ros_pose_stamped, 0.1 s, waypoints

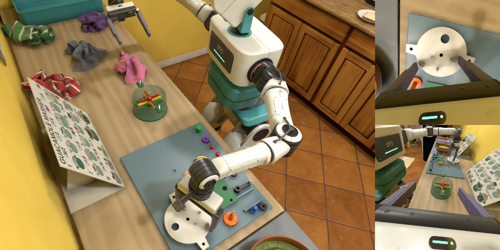R 464 -215 242, -16 89 -43, 98 17 0, 128. L 491 553 48, 0 0 -100, 49 -87 0, 122. Base. Camera 696 851 893, -29 -59 -75, -92 39 6
right_pose: {position: {x: 0.4641, y: -0.2152, z: 0.2415}, orientation: {x: -0.543, y: -0.647, z: -0.344, w: 0.410}}
right_gripper: {position: 0.1280}
left_pose: {position: {x: 0.4908, y: 0.5531, z: 0.0482}, orientation: {x: 0.967, y: 0.255, z: -0.002, w: 0.001}}
left_gripper: {position: 0.1224}
base: {forward: 0.0000, left: 0.0000, turn_left: 0.000}

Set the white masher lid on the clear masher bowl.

right_pose: {position: {x: 0.4640, y: -0.2150, z: 0.2415}, orientation: {x: -0.542, y: -0.650, z: -0.342, w: 0.409}}
left_pose: {position: {x: 0.4903, y: 0.5530, z: 0.0425}, orientation: {x: 0.965, y: 0.261, z: -0.001, w: 0.001}}
base: {forward: 0.0004, left: 0.0000, turn_left: -0.001}
